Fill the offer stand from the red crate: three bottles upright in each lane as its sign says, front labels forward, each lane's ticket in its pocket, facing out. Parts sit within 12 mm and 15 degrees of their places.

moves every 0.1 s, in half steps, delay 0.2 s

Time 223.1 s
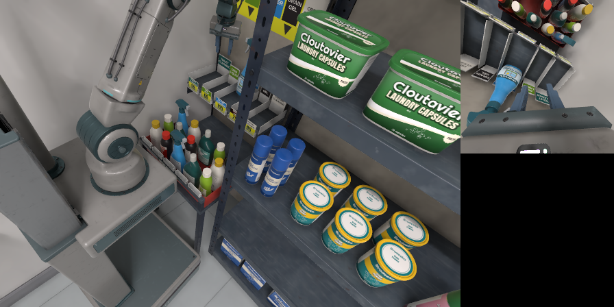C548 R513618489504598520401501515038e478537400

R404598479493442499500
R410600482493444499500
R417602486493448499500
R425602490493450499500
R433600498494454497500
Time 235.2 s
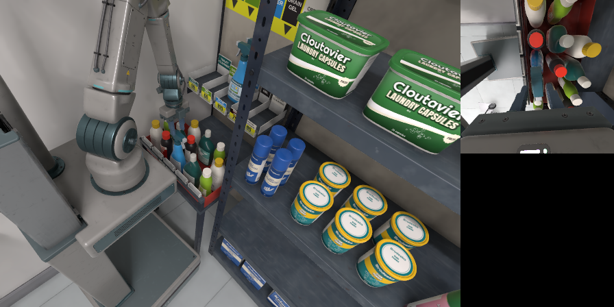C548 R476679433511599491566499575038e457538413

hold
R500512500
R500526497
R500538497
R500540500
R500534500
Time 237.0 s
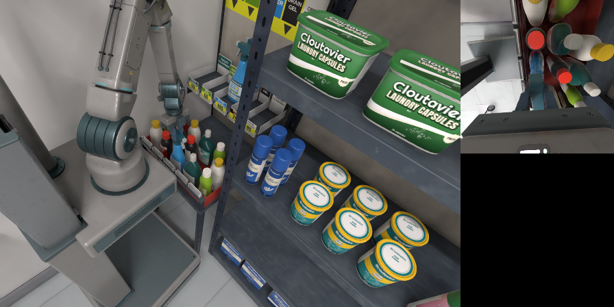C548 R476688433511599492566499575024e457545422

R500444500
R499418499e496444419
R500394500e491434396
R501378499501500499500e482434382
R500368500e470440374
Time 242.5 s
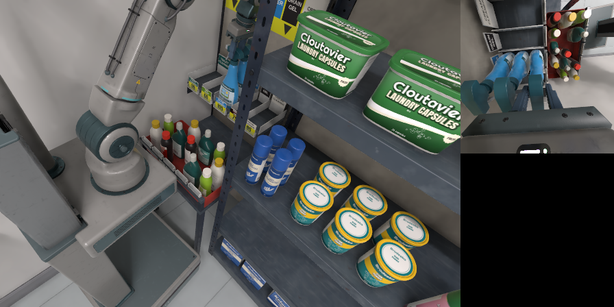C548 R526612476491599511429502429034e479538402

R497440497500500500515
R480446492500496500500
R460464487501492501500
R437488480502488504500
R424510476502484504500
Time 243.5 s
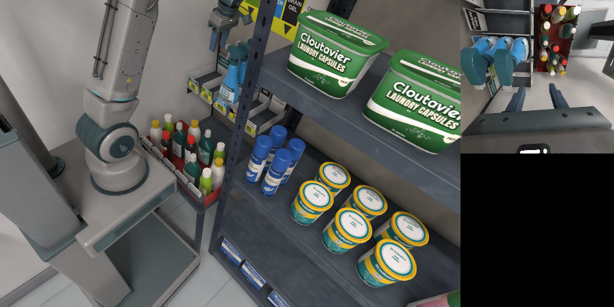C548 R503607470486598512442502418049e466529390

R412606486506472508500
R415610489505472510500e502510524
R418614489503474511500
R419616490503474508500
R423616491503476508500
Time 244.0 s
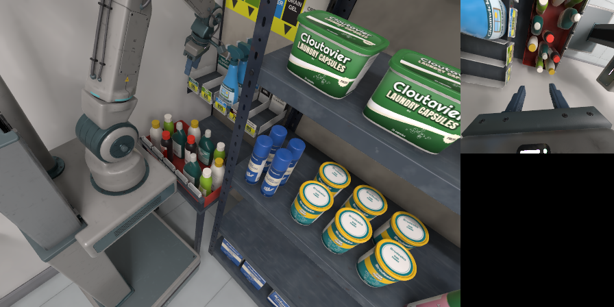C548 R483630467477597512460502408049e465529392

R426618491503478508500
R428618493502478510500
R429618494502480510500
R432616494503482508500
R438610494502486507500
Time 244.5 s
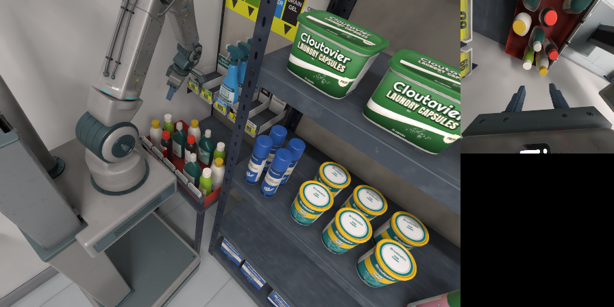C548 R464661465467594508480501402049e473538405

R442600495500488506500
R453584497502490504500
R465568497
R483542498501496501500
R493520499
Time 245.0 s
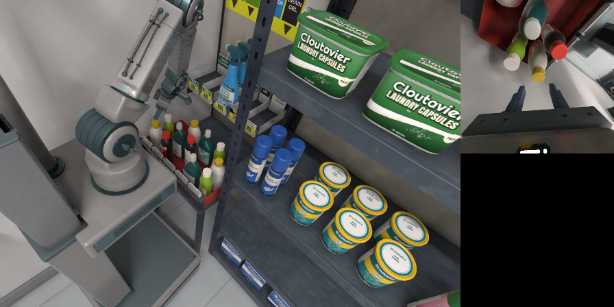C548 R448687464461592504493501400049e482555423

R500506500
hold
hold
hold
hold
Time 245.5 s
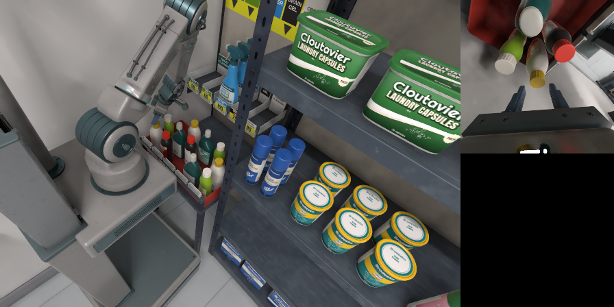C548 R446693463460592503495502400049e484561426

R499510499
R499522499e502516513
R499532499e505526518
R500534500e509528517
R501528499500502500500e510524512
R501520499e506518508
R500510500
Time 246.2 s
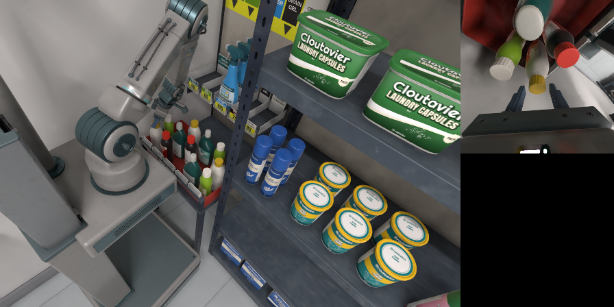C548 R446699463460592503495501400049e485565429

R500504500
hold
R500500500500500500460
R500500500500500500460
R500500500500500500460
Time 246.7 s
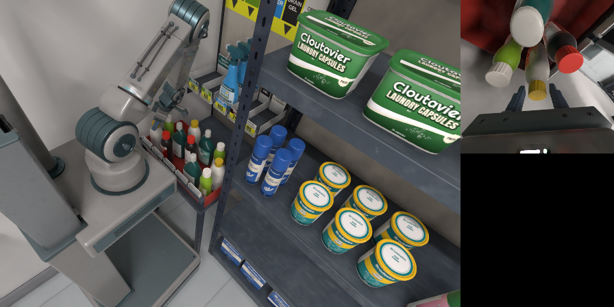C548 R446702463460592504494501400049e485567430

R500500500500500500490
R500500500500500500490
R500498500500500500490
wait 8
R501484499
R501466499
R500442500
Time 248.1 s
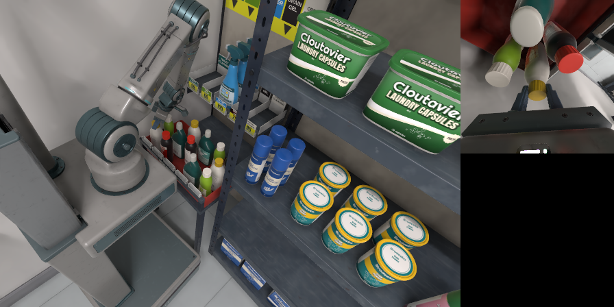C548 R446702463460592504494501400035e485567430

R500418500
R501394499
R501378499e455410434
R500368500e448410424
R500362500501502501500e446414414
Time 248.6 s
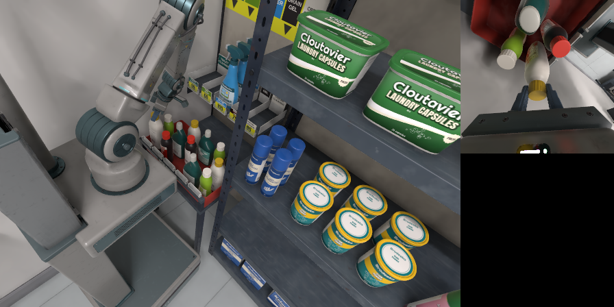C548 R446686463460592503494501400035e481554422

R517364499500514500500
R534366499501530499500
R557376498501548499500
R572384496503560500500
R592394493501574501500
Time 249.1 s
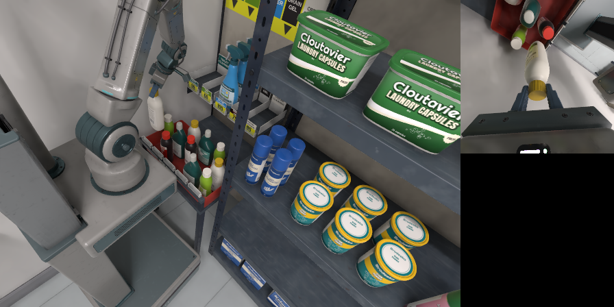C548 R449653463461592507485501401035e468533401

R602400491500582500500
R613410488500592500500
R621420487501598499500
R630430487501602499500
R635436487500604500500
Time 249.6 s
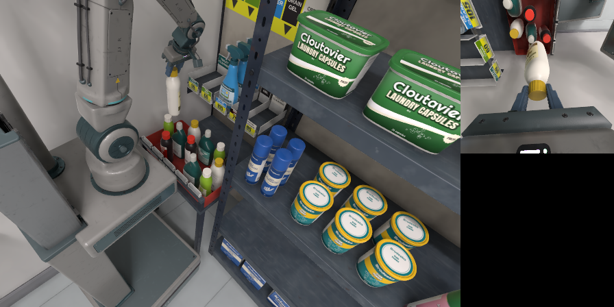C548 R471627460473592529428501431035e456523378

R640442485500606500500
R645450485501608499500
R647458486501608499500
R647466489501608499500
R647474495501604499500
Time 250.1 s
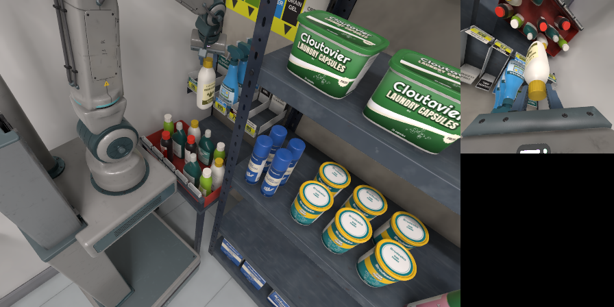C548 R505611456507592539401501515035e451522370

R649482499501602499500
R644488504501596499500
R640496508501590499500
R629500514501580499500
R618506517501570499500
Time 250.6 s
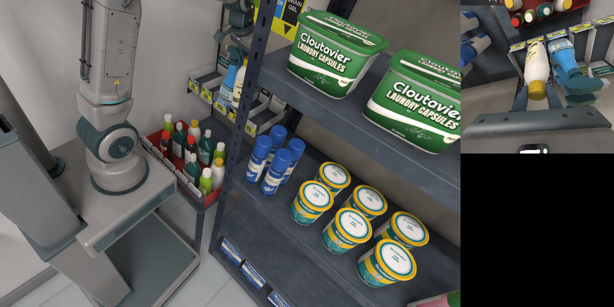C548 R542605454536591519451501587035e463526382

R603510522500556497500
R586516525500542497500
R563518529500524500500
R543520530
R520512519
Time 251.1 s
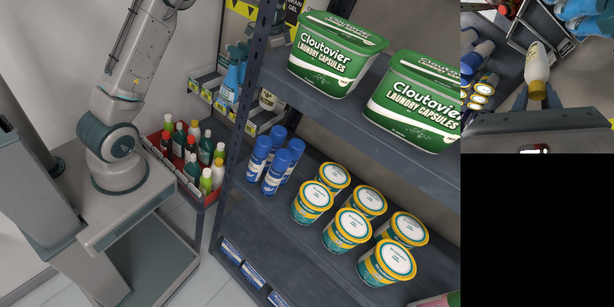C548 R572608459541591496508501600035e483543406

R504502507
R497494500
hold
hold
hold
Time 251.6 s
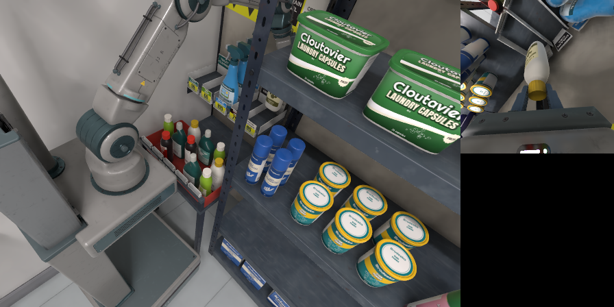C548 R576610463541591496510500600035e486546409

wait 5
R499496499
hold
hold
hold
R500510503
R503528506
R503544506
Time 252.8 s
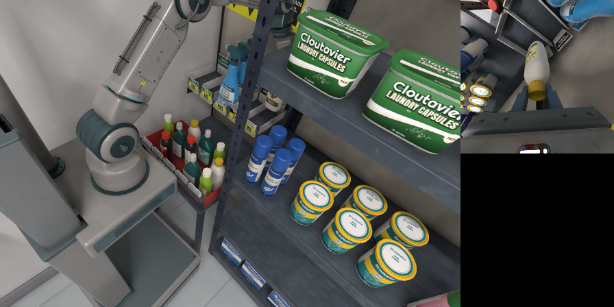C548 R576611463541591496509501600035e486546409

R503544506
R502540504
R503534503
R503522503
R501512501
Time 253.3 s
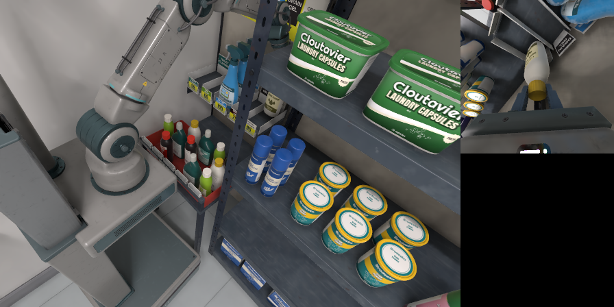C548 R577621464541591496509500600035e488549411

hold
R500506500501500499510
hold
R501506501500500500500
hold
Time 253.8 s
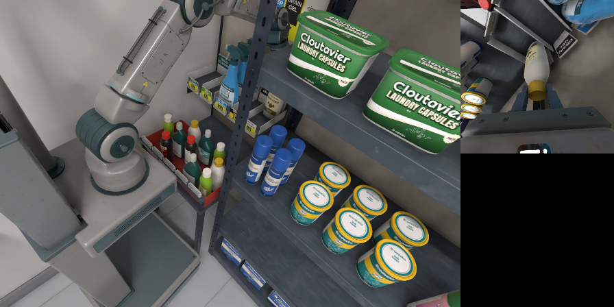C548 R577624465541591496509500600035e488550412

hold
hold
hold
hold
hold
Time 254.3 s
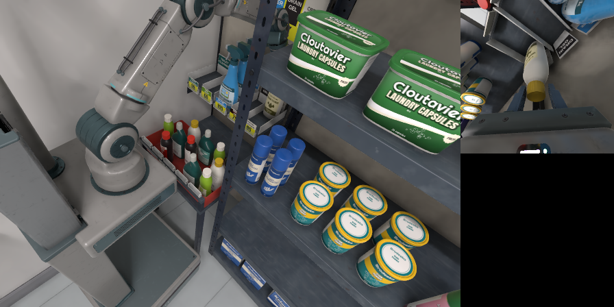C548 R578625465541591496509500600045e488551412

R500486500
R500470500
R500450500
R497442497500500500497
R487452493500494500500
R474470490500488500500
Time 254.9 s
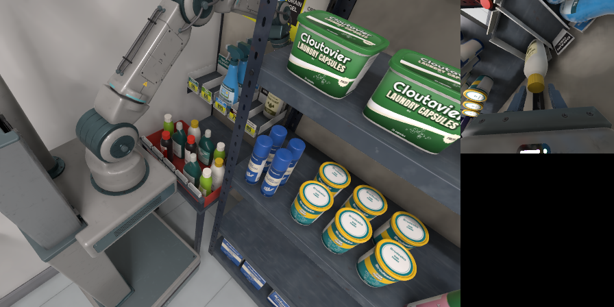C548 R578618465541591496509500600045e488549412

R458496483500480500500
R448512479500476500500
R437532474499472499500
R428546474500468500500
R421560476500466500500
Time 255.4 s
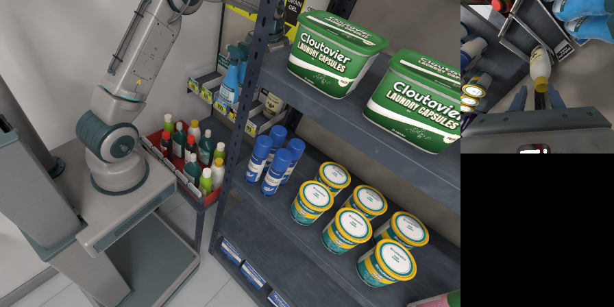C548 R569615461542591502495501600042e482541405

R420568474500466500500
R416580476500466500500
R411586478500466500500
R410592482500466500500
R410596485499466501500
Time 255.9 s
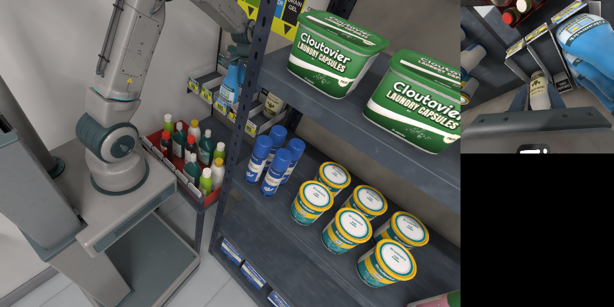C548 R547634454540591515463501593042e471532395

R413600487500468503500
R419602490500472503500
R423602494499476501500
R429600500500478500500
R435596502500480500500
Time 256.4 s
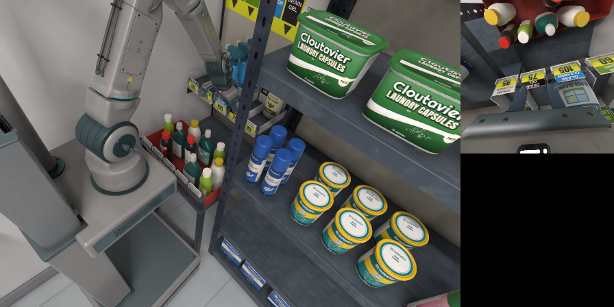C548 R527657452534591524442501581042e470533398

R445590503500482500500
R455582504500486500500
R462576506500488500500
R470564505500492500500
R477550504500494500500
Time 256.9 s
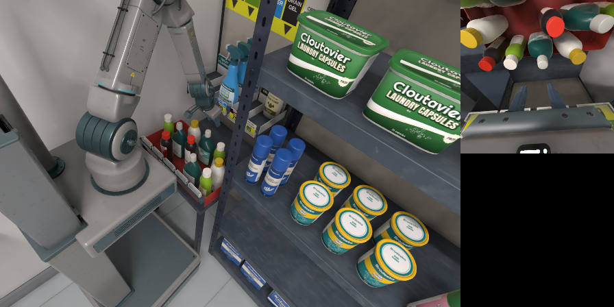C548 R513680453530591529430501571042e466544418

R486532503
R494516500
R500506500
hold
hold
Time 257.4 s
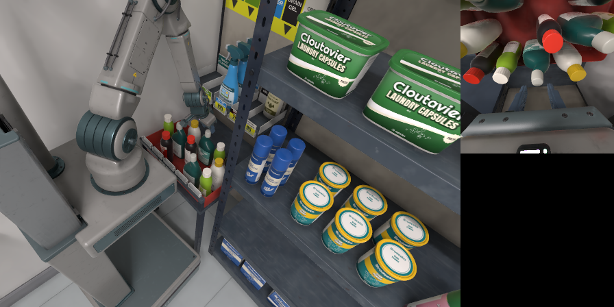C548 R509689454529591530427501568042e464553428

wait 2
R499512501
R500524503
R499536501
R500538500
R500532500e499532524
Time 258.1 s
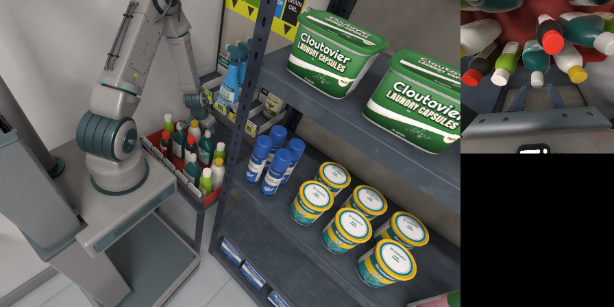C548 R509692454529591530427501568042e465555430

R501522501e498522517
R500510500e499512510
Re500504503
hold
R500500500500500500460
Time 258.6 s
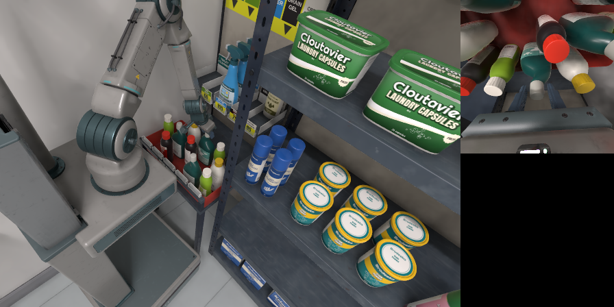C548 R509699454529591530427501568042e465562435

R500500500500500500460
R500500500500500500460
R500500500500500500490
R500500500500500500490
R500500500500500500490
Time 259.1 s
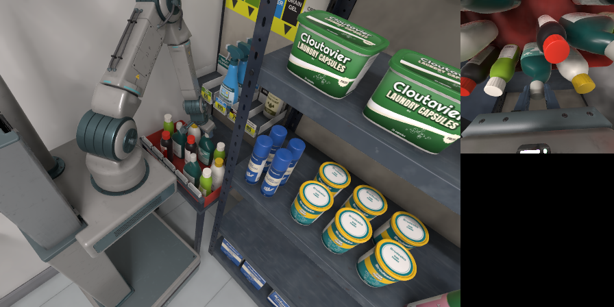C548 R509698454529591530427501568027e465562435

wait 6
R500502500
hold
hold
R500488500
R500472500
R501444501
R500420500
R500392500
R499376499
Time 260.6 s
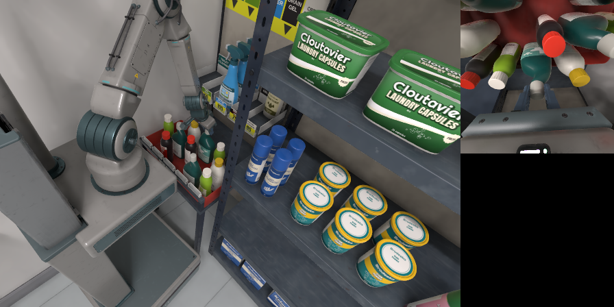C548 R509689454529591530427501568027e464553429

R499364501
R499362501
R490360507
R483360512
R475362523500502500500
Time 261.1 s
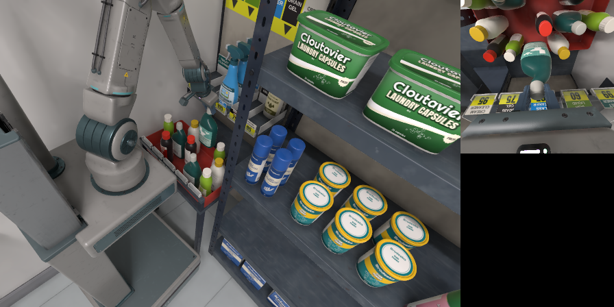C548 R508657454529591529427501569027e461531398

R470366532
R466370545501502501500
R468374552501502501500
R471384563501502501500
R477396574500504500500
